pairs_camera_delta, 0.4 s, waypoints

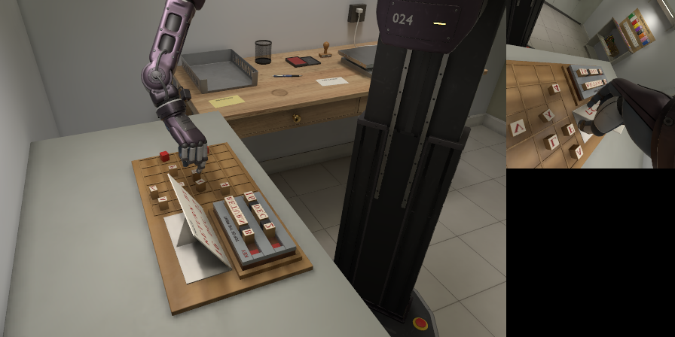R -137 -7 868, -9 89 45, 79 34 -51, 16, tips 13 19 104, 13 59 106, 5 36 62, -8 34 56, -18 33 50. Base. Camera 591, 0 -83 -56

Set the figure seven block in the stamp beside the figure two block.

position x=-99 y=+30 z=+32 rotation rx=-2.3 ry=+19.7 rz=+16.6 grip=+1 thumb thumb_x=+0 thumb_y=-1 thumb_z=+0 index index_x=+0 index_y=+0 index_z=+0 middle middle_x=+0 middle_y=+0 middle_z=+0 ring ring_x=+0 ring_y=+0 ring_z=-1 little little_x=+0 little_y=+0 little_z=-1 | base forward=+0 left=+0 turn_left=+0.0
